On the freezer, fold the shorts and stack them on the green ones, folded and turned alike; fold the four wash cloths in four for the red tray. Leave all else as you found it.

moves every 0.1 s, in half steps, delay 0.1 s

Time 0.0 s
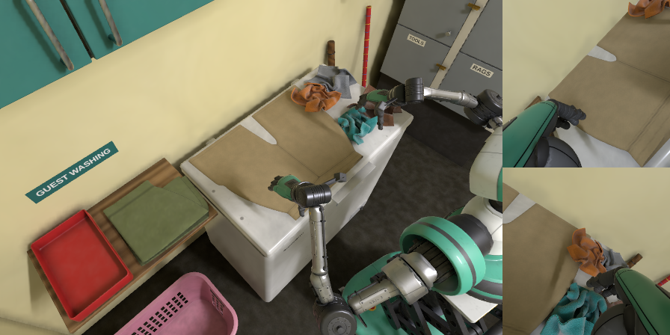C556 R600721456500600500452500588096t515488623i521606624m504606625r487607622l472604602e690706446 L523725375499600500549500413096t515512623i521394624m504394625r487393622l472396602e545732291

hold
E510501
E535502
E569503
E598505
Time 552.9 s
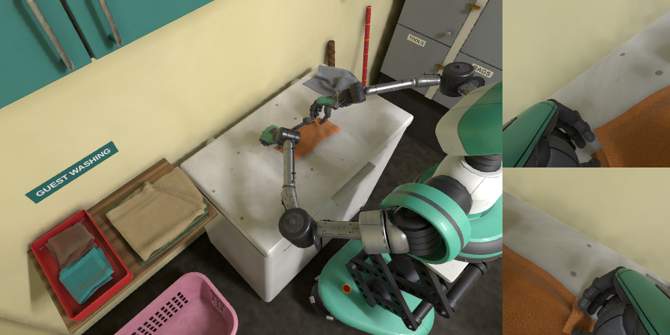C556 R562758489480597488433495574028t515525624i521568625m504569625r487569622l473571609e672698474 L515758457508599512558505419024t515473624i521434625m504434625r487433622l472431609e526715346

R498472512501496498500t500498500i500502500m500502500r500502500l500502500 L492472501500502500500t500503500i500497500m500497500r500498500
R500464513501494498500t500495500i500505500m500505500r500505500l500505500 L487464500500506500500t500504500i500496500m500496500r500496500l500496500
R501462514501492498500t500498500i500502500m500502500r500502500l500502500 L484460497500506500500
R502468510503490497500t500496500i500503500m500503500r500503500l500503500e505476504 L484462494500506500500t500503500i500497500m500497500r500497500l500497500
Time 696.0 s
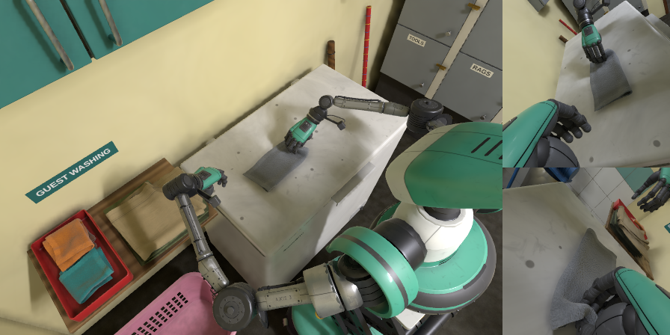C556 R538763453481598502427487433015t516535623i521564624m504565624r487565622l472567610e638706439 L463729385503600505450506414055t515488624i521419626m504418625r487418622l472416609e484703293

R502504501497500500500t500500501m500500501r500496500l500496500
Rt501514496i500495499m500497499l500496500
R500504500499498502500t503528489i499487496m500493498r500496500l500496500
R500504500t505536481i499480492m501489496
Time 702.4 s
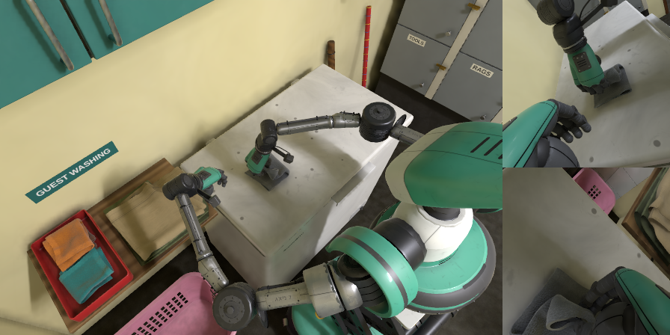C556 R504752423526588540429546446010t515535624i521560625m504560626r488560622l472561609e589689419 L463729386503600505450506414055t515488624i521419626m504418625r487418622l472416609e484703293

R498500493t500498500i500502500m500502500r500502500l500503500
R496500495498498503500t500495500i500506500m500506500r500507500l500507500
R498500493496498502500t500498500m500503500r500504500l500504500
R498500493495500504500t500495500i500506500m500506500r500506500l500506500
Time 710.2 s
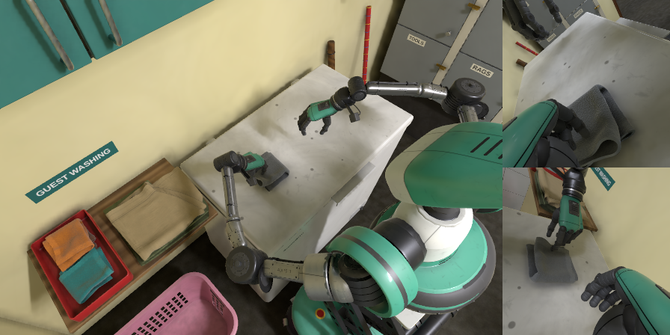C556 R549729447491600500400491500050t515514624i521579625m504579625r487580622l472581609e661688441 L496757416503600502426503433031t515486625i516422625m506457573r490460565l479461559e491717321

L502522501
hold
hold
hold
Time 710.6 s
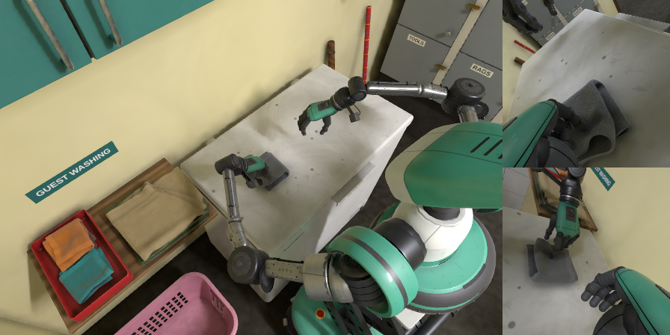C556 R549729447491600500400491500050t515514624i521579625m504579625r487580622l472581609e661688441 L496760417503600502426503433042t514492625i515414625m506456574r490460566l478461560e491718321

hold
L500502480i501499500
L497502460
L493500452
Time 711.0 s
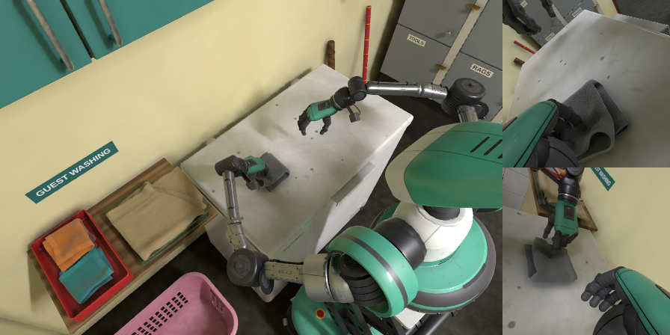C556 R549729447491600500400491500050t515514624i521579625m504579625r487580622l472581609e661688441 L496760413502600502426503433044t515493625i515412625m506456574r490460566l478461560e491718317

L495500454
L493500455
L494500458
L494500458
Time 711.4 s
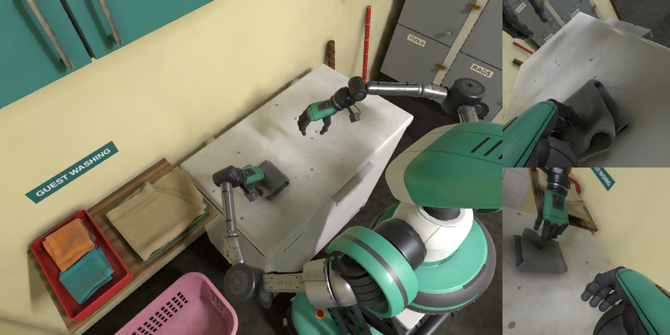C556 R549729447491600500400491500050t515514624i521579625m504579625r487580622l472581609e661688441 L494760403502600503426503433044t515493625i515412625m506456574r490460566l478461560e489717307

L494500458i500502500
L494500458
L493502460
L493500460e496482462
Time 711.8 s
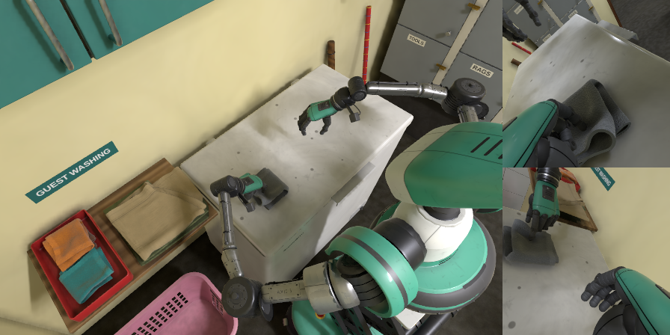C556 R549729446491600500400491500050t515514624i521579625m504579625r487580622l472581609e661688441 L493760394502600502426503433043t515493625i515413625m506456574r490460566l478461560e488716298

L494500461
L493500462i500502501
L490502463
L488500466
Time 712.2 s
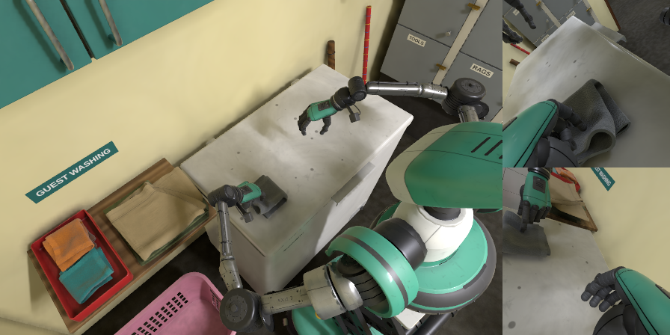C556 R549729447491600500400491500050t515514624i521579625m504579625r487580622l472581609e661687441 L491760386502600502426503433043t515493625i515413626m506456574r490460566l478461560e488712290

L487500468
L484500471i500502500
L483500472
L482500474
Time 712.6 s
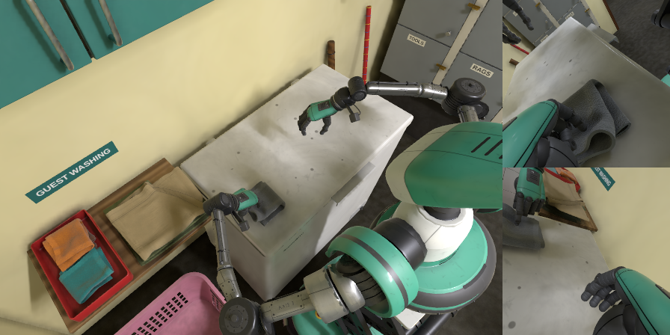C556 R549729447491600500400491500050t515514624i521579625m504579625r487580622l472581609e661687441 L488760380502600502426503433043t514493625i515413626m506456574r490460566l478461560e488709285

L482500474i500502499
L479502474
L480500477
L488500486
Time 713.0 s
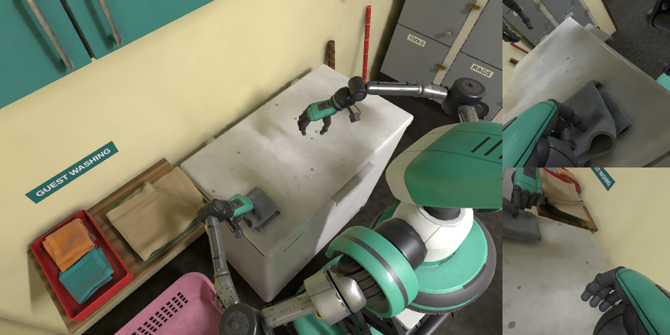C556 R549729446491600500400491500050t515514624i521579625m504579625r487580622l472581609e661687441 L484760375502600502426503433042t514493625i515414625m506456574r490460566l478461560e488707281

Li501500500
hold
hold
L492504491506498495500t500501500i500499501
L482508484512496487500t500502500i500497501
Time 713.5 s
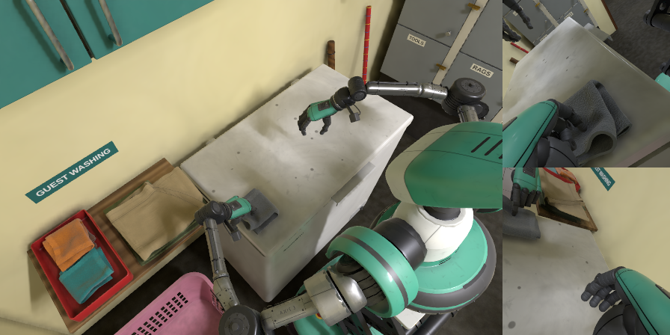C556 R549729447491600500400491500050t515514624i521579625m504579625r487580622l472581609e661687441 L484760374503600503426504433043t515493625i515414625m506456574r490460566l478461560e489706280

L479508482515496484500
L482508484515496484500t500502500i500499500
L485510486515496484500
L487510488514496485500t501500500i500501500
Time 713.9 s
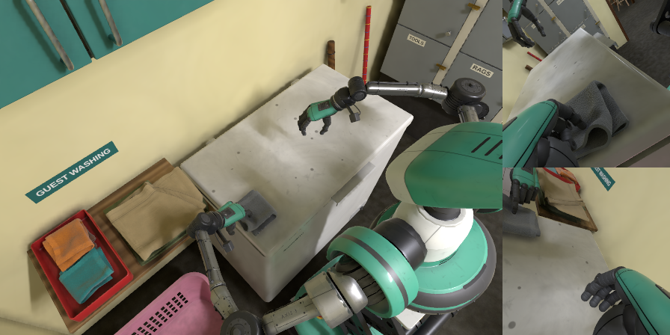C556 R549729446491600500400491500050t515514624i521579625m504579625r487580622l472581609e661687441 L480762371514598514429520432047t514495625i515409626m506456574r490460566l478461560e490706277

L491510488515498486500t501497500i500505500
L492508491516498485500t501486499i501515500m500500497r500500497l501500498
L493508492515496484500t500501500i500501500m500500501r499500500l501500500
L493508492514496485500t500490499i500512499m500500499r500500498l501500499e502506497
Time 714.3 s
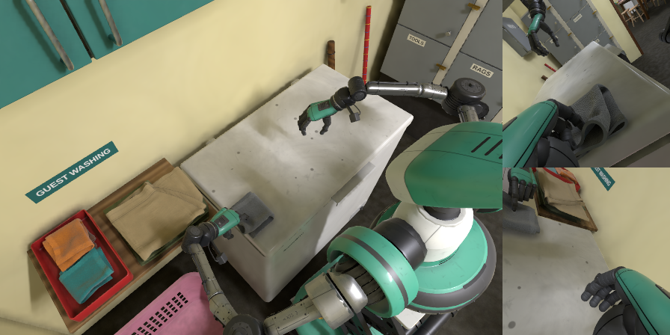C556 R549729446491600500400491500050t515514624i521579625m504579625r487580622l472581609e661687441 L478763369525593526434536434036t516488624i515416626m506456573r490460565l479461559e491708276

L495510494515496486500t499505500i499497500m500500502r500500502l500500501
L495510494516496485500t500503500i500499500r500500501
L495510494516496485500i500496500m500500501
L496508495516496485500t500501500i500499500
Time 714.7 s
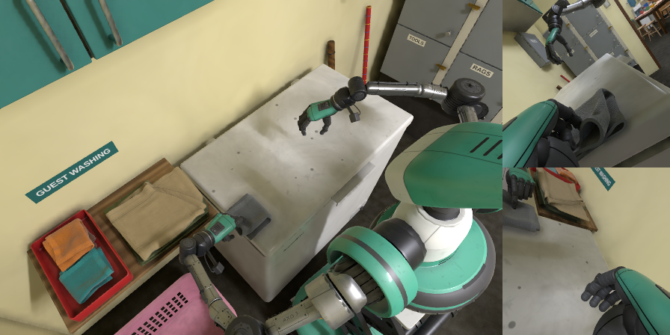C556 R549729447491600500400491500050t515514624i521579625m504579625r487580622l472581609e661688441 L477765368534586537441551437040t515491625i515414625m506456574r490460566l479461559e492711276

L498508496516496485500i500501500
L498506499515496486500i500503500e514534508
L498506499509498492500
Li500503500
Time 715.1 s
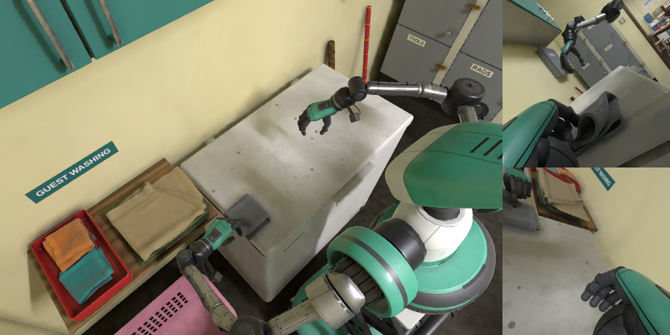C556 R549729447491600500400491500050t515514624i521579625m504579625r487580622l472581609e661688441 L477766368541578547448563442041t515491625i515413625m506456574r490460566l479461559e494716276

Li500503500
hold
Lt500498500i500504500
L502498501502500497500t500496500i500506500
L502498501505500494500t501484499i501517499m500500497r500500498l500499498e508518503
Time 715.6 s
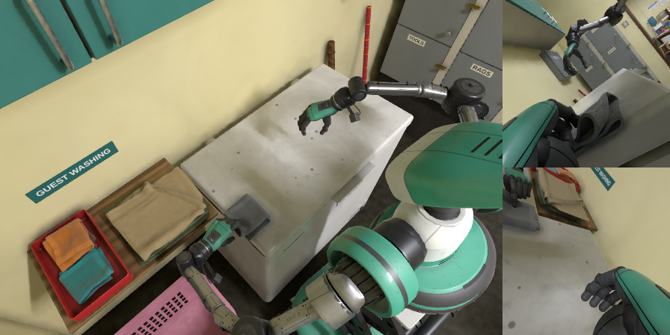C556 R549729447491600500400491500050t515514624i521579625m504579625r487580622l472581609e661687441 L477766368542577548449564443039t515490625i515415625m506456574r490460566l479461559e495717277

L502500501506500495500t500497500i500504500m501500500r500500501l501500500e509522504
L503500502505500496500t500494499i501508499m501500500r500500499e509518504
L503498502502500497500t501484497i502519497m500500498r500499498l500500499e508514503
L503498502502500497500t500497500i500504500m499500500r500499500l500500501e508512503
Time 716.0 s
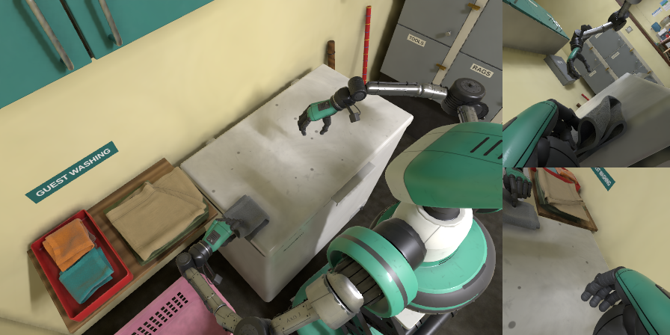C556 R549729447491600500400491500050t515514624i521579625m504579625r487580622l472581609e661687441 L478765368545573551452568446026t515481624i515424625m507456574r490460565l479461559e497721278

L502498501t501486497i502515497m499500499r500500499l500500499e506510502
L502500501499500502500t499505501i499498501m500500502r500501502l500500501e504508501
L502498504t500498500i500504500m500500501r500501500
L502498504t500491498i501512497m500500498r500500498l500500498
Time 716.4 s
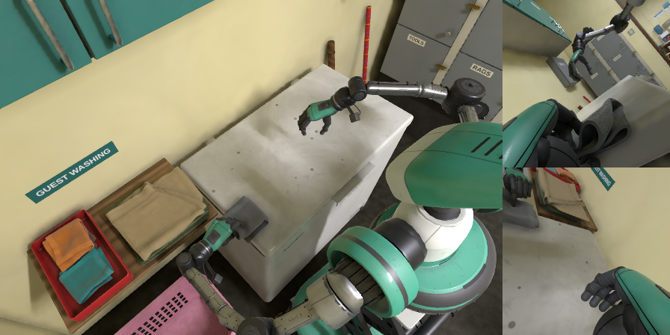C556 R549729446491600500400491500050t515514624i521579625m504579625r487580622l472581609e661688441 L478765369546572552452569446014t516472623i516430625m506457573r490460565l479461559e497723278

L503496502498500503500t502477493i503525492m500500497
L503496502t503469487i505533486m500500497r500500497l501499497
L502498501496500502500t504473487i506532485m500500497r500500497l501499498
L502500501496500502500t504474487i506531484m500500497l501499498
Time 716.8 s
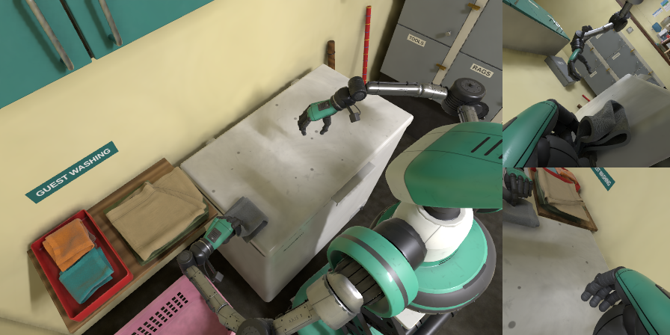C556 R549729447491600500400491500050t515514624i521579625m504579625r487580622l472581609e661688441 L478764370545573551451568445000t516460620i516439623m506457570r490460563l479461557e497722277

L502500501t504473486i506533483m500500497r500500497l500500498
L503500502498500503500t504473486m500500497l500500498
L503498502t504472485i507535482m500500497r500499497l500500498
L503500502496500502500t504470484i507536480m500500497l500499498
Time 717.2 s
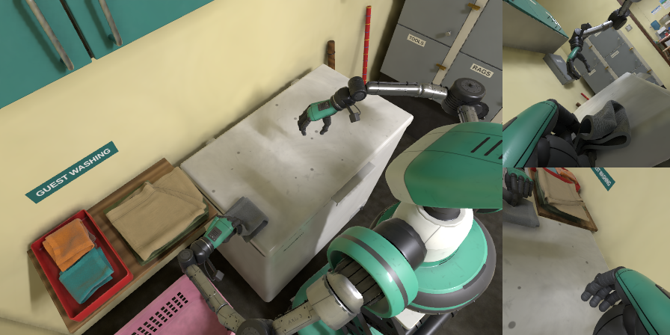C556 R549729446491600500400491500050t515514624i521579625m504579625r487580622l472581609e661688441 L479763370543575550450566444000t516459620i516440624m506457566r490460559l479460554e497721277

L502500504496500502500t504469483i507537479m500499498r500499498l500499498
L504500505496500502500r500499498
L505500504498500503500t505468482m500499499l500499499
L503500502498500503500i507538478m500499499r499499499
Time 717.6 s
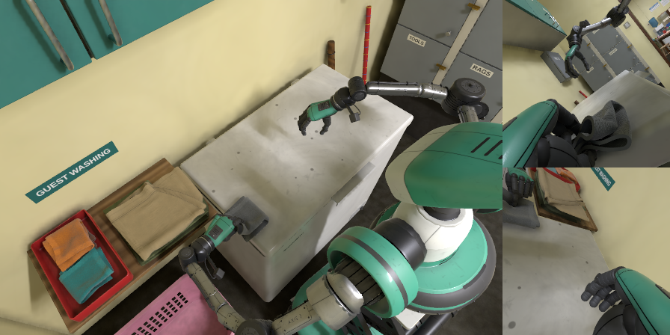C556 R549729446491600500400491500050t515514624i521579625m504579625r487580622l472581609e661688441 L479763371542577548449564442000t516459621i516440624m506456563r490459556l478459551e497720276

L502500501r499498499
L502500501
Lr500499500
hold
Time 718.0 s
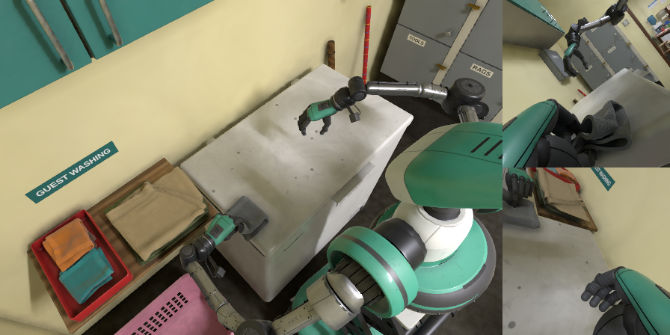C556 R549729446491600500400491500050t515514624i521579625m504579625r487580622l472581609e661688441 L479763371542578547448563442000t516458621i516439624m506455563r490457556l478458551e496720276

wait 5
L499486502495500504500
L498470503491500508500
L498458503490498510500
L496452505488496509500
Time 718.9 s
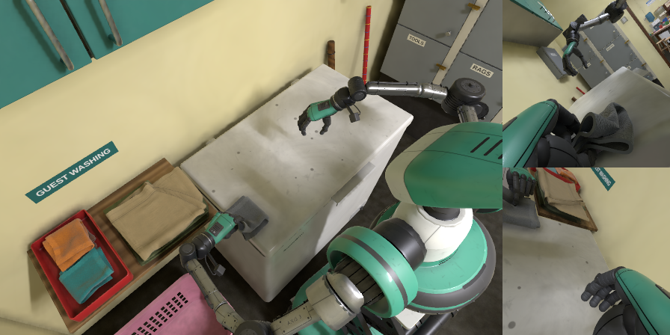C556 R549729447491600500400491500050t515514624i521579625m504579625r487580622l472581609e661688441 L479759371539581544446559439000t516458621i516439624m506455563r490457556l478458551e495715274

L495444506486492512500
L493436510482490514500
L492430511479486514500e485430484
L489424514481480516500t504467481
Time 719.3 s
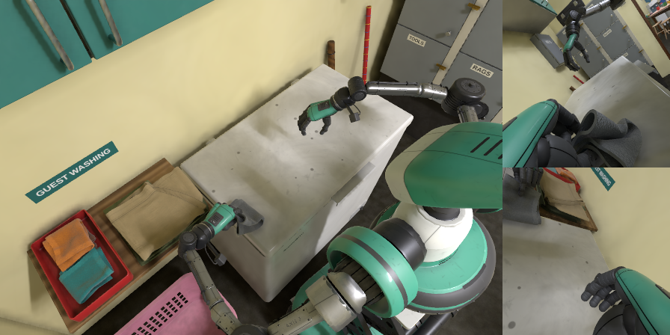C556 R549729446491600500400491500050t515514624i521579625m504579625r487580622l472581609e661687441 L477747372528589536446546430000t516459621i516440624m506455563r490457556l478458551e492704271

L486430515482478514500i507538478
L485438516484478511500
L484448518488476506500t505467481
L482456521490474503500
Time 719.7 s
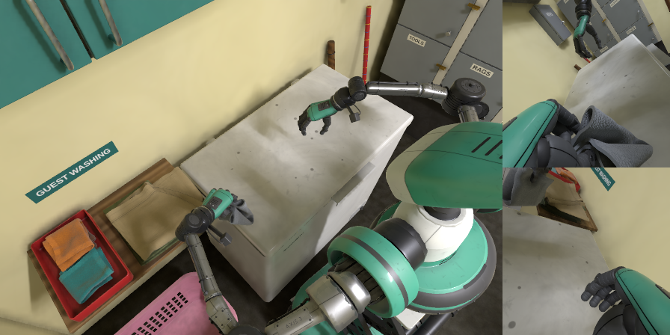C556 R549729446491600500400491500050t515514624i521579625m504579625r487580622l472581609e661687441 L474733375514595527455531416000t516459622i516440624m506455563r490457556l478458551e490695269

L479460522492474501500
L478464523492472501500
L476468525492468501500
L474468525494466501500i508538478
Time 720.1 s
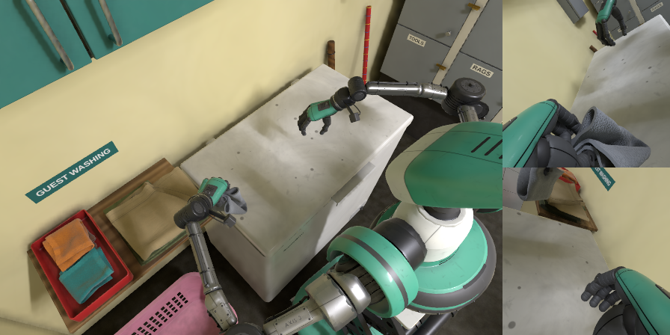C556 R549729446491600500400491500050t515514624i521579625m504579625r487580622l472581609e661687441 L469725380508597523473524407000t515459622i516440624m506455563r490457556l478458551e489695272

L474472525496466499500
L473476523496466499500
L473480520498468499500
L475484516498470499500
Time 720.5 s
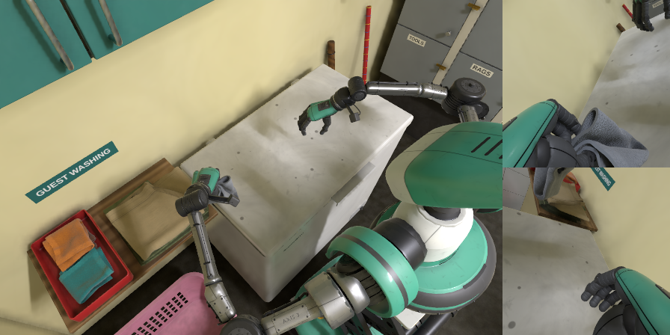C556 R549729447491600500400491500050t515514624i521579625m504579625r487580622l472581609e661687441 L463719385503598521497521402000t514459622i516440624m506455562r490457556l478458551e488697276

L476488512498470499500i508538478
L477490510501470498500
L477492508503470500500
L478494506502472501500t507466480
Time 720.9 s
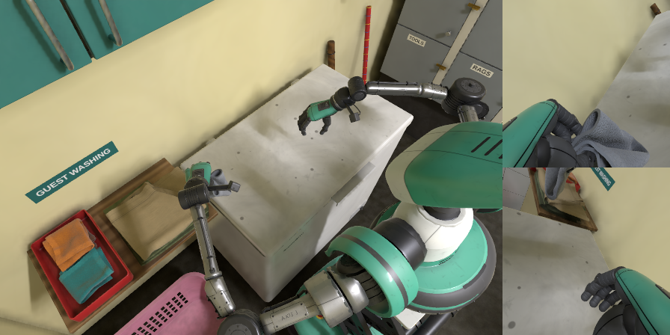C556 R549729447491600500400491500050t515514624i521579625m504579625r487580622l472581609e661687441 L458717387500598521517521404000t513459622i516440624m506455562r490457556l478458551e487697277

L479494504503472502500
L479494504505470504500
L478496503506470505500
L477496500506472505500
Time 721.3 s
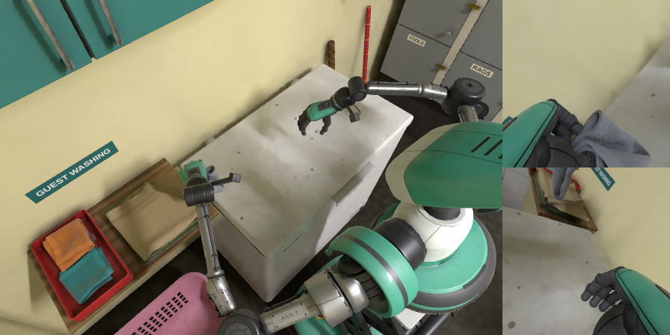C556 R549729447491600500400491500050t515514624i521579625m504579625r487580622l472581609e661687441 L452716389493597524539525411000t512459622i516440624m506455562r490457556l478458551e487697277

L478498499506472505500
L480498497508472506500
L488498499505482504500
hold
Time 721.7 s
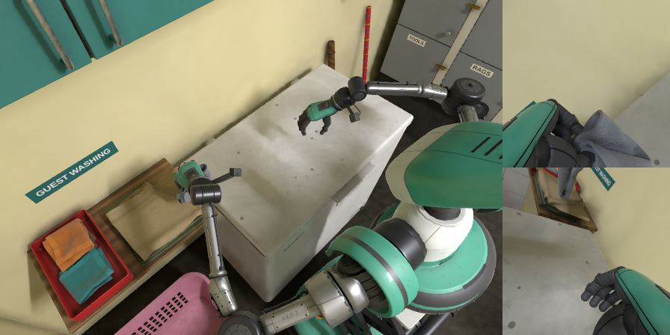C556 R549729447491600500400491500050t515514624i521579625m504579625r487580622l472581609e661687441 L448715389486595527554530421000t512459621i516440624m506455562r490457556l478458551e488696276

hold
hold
L501500498 B500502500
B499510501
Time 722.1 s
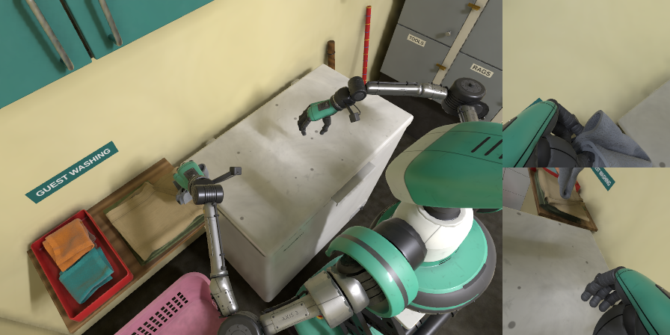C556 R549729447491600500400491500050t515514624i521579625m504579625r487580622l472581609e660687441 L447715389484595527556531423000t512459621i516440624m506455562r490457556l478458551e487697276

B498522501
B498534502
B497543503
B497548503
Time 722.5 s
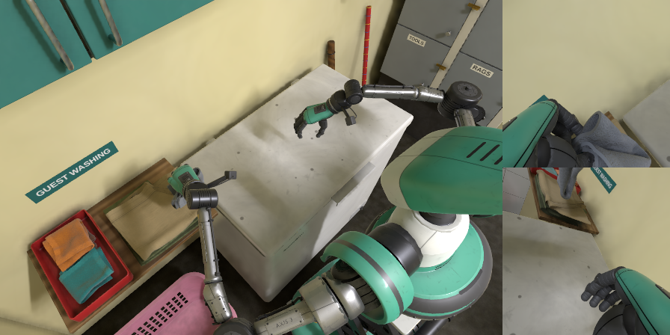C556 R541729440491600500400491500050t515514624i521579625m504579625r487580622l472581609e650687432 L440715381484595526556531423000t512459621i516440624m506455562r490457556l478458551e478696267

B497549502
B497546502
B497540503
B497531502
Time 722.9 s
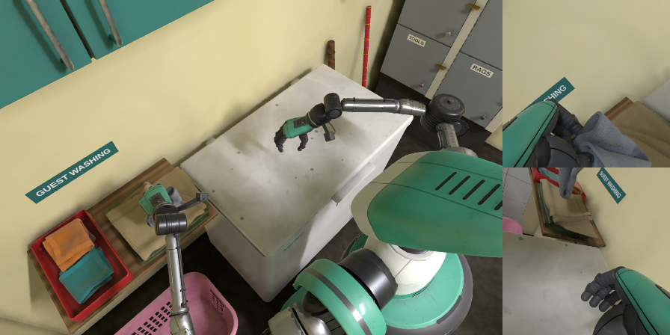C556 R523729425492600500400492499050t515514624i521579625m504579625r487580622l472581609e634687420 L423715366484595527557531424000t512459621i516440624m506455562r490457556l478458551e463696253

B498521501
hold
hold
hold
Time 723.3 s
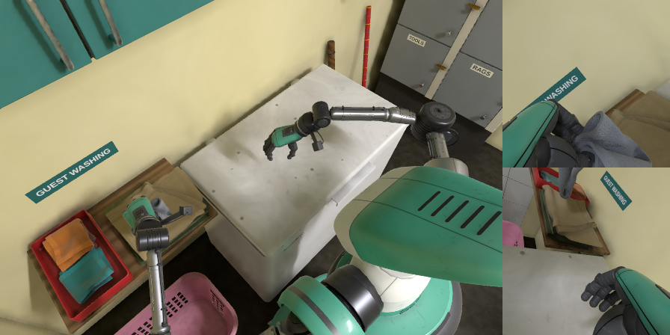C556 R517729419492600500400492499050t515514624i521579625m504579625r487580622l472581609e630687416 L416716360484595527557531424000t512459621i516440624m506455562r490457556l478458551e459696249

hold
hold
hold
hold
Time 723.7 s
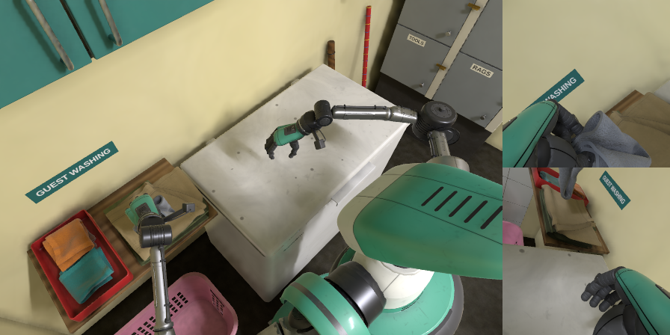C556 R518729420491600500400491499050t515514624i521579625m504579625r487580622l472581609e630687416 L418715361484595526557531424000t512459621i516440624m506455562r490457556l478458551e459696249

hold
hold
hold
L475502491502498501500
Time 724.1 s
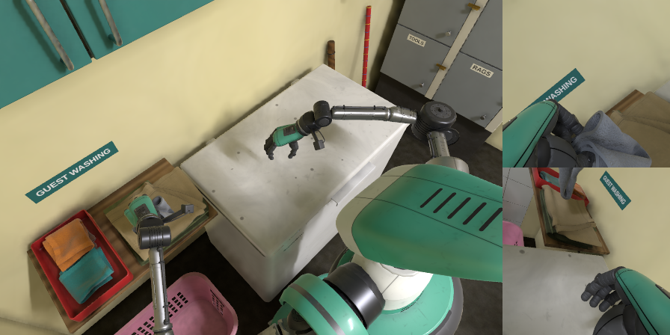C556 R518729420491600500400491499050t515514624i521579625m504579625r487580622l472581609e630687416 L418715361484595526557531424000t512459621i516440624m506455562r490457556l478458551e459696249

L449504481503496502500
L439504478505496504500
L439504478505496504500i508538477
L440504479505496504500
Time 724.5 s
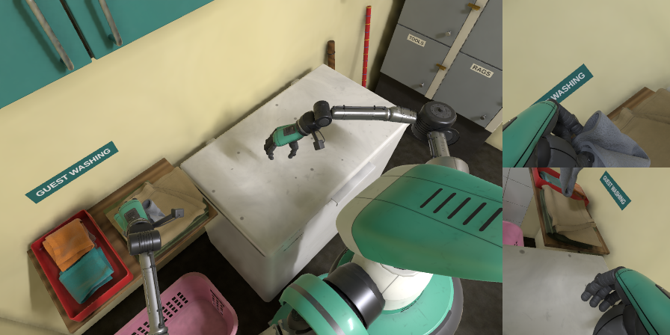C556 R518729420491600500400491499050t515514624i521579625m504579625r487580622l472581609e630687416 L409716358482594528558533426000t512459621i516440624m506455562r490457556l478458551e460696248

L440504479505496504500
L440504479505496504500
L440504479505496504500
L440504479504496505500
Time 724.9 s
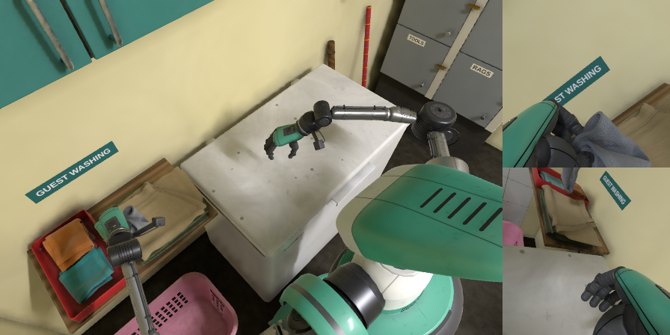C556 R518729420491600500400491499050t515514624i521579625m504579625r487580622l472581609e630687416 L394717353479593531559537429000t511459621i516440624m506455562r490457556l478458551e460697249

L440504479504496505500
L442502481505496504500
L440502479505494504500
L440504479505494504500
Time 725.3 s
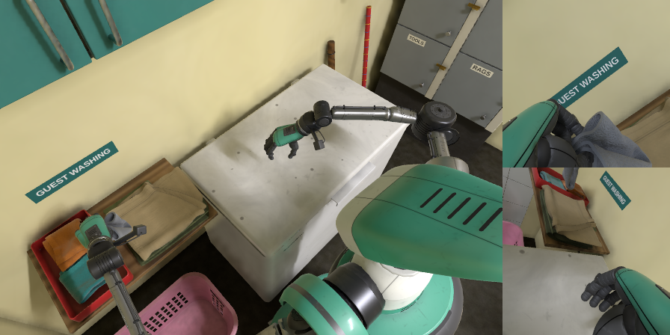C556 R518729420491600500400491499050t515514624i521579625m504579625r487580622l472581609e630687416 L381718349476591533560541432000t511459621i516440624m506455562r490457556l478458551e459699252

L440504479505496504500
L440504479504496505500
L445504480504496505500
L467502487
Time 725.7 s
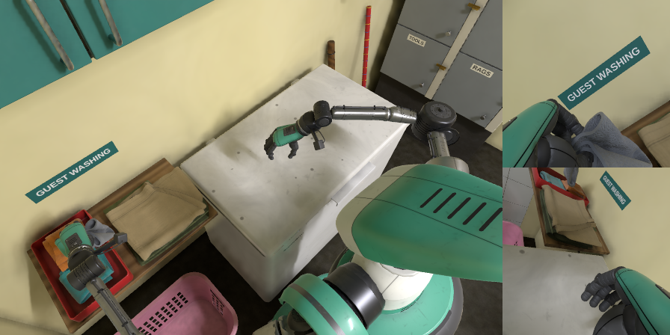C556 R518729420491600500400491499050t515514624i521579625m504579625r487580622l472581609e630687416 L368719344472589535561545435000t511459621i516440624m506455562r490457556l478458551e458702258

hold
hold
hold
hold
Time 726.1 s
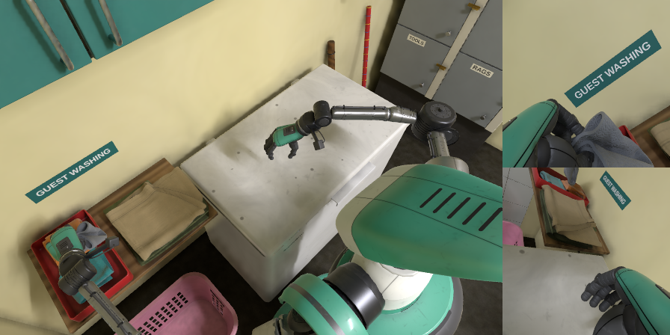C556 R518729420491600500400491499050t515514624i521579625m504579625r487580622l472581609e630687416 L365719343472589536561545435000t511459621i516440624m506455562r490457556l478458551e458703258

hold
hold
hold
L500498500
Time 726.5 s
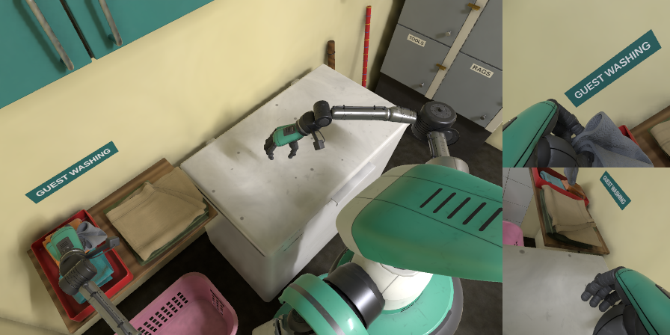C556 R518729420491600500400491499050t515514624i521579625m504579625r487580622l472581609e630687416 L365719343472589536561545435000t511459621i516440624m506455562r490457556l478458551e458703258

hold
hold
hold
hold
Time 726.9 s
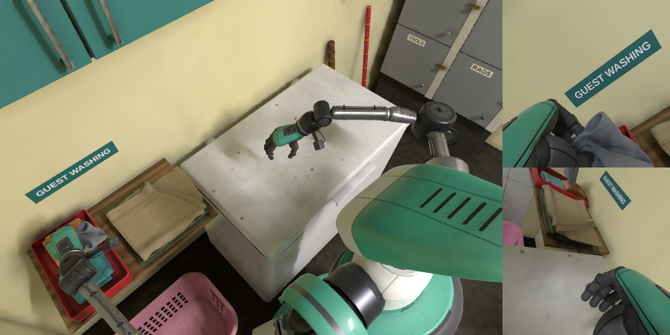C556 R518729420491600500400491499050t515514624i521579625m504579625r487580622l472581609e630687416 L365719343472589536561545435000t511459621i516440624m506455562r490457556l478458551e458703258

hold
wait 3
L479510491503498502500
L459520484506496505500
L453524482508494506500
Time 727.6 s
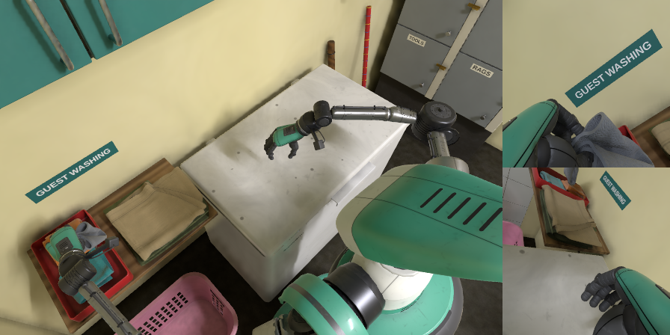C556 R518729420491600500400491499050t515514624i521579625m504579625r487580622l472581609e630687416 L362721342470588537561547436000t511459621i516440624m506455562r490457556l478458551e457704261

L459522484507496508500
L469520488505496506500
L478520493504498505500
L486522495
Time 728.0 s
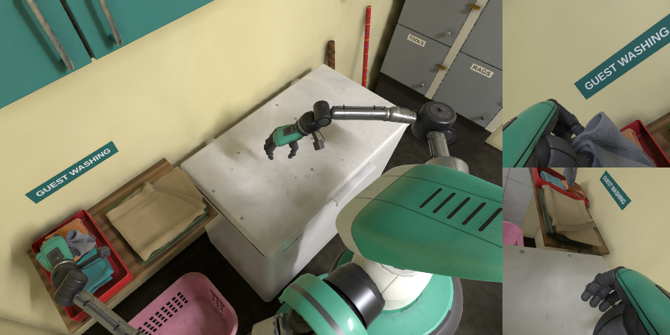C556 R518729420491600500400491499050t515514624i521579625m504579625r487580622l472581609e630687416 L354725340466585540561552440000t511458621i516440624m506455562r490457556l478458551e457707265

L492524497502498501500i508539477
L496524499502498501500
L496522499
L497520500
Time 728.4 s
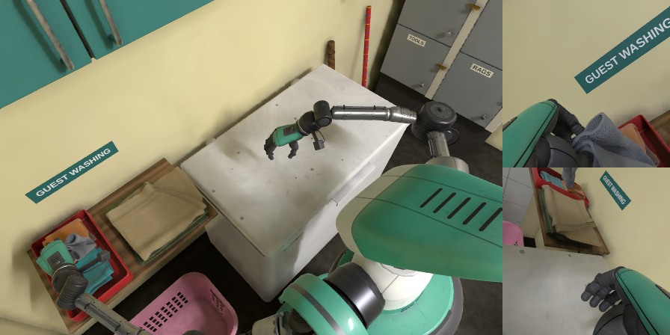C556 R518729420491600500400491499050t515514624i521579625m504579625r487580622l472581609e630687416 L352731339464584540561554441000t511458621i516440624m506455562r490457556l478458551e458709267

L499518502
L498518499502500501500
L498516499
L501512498
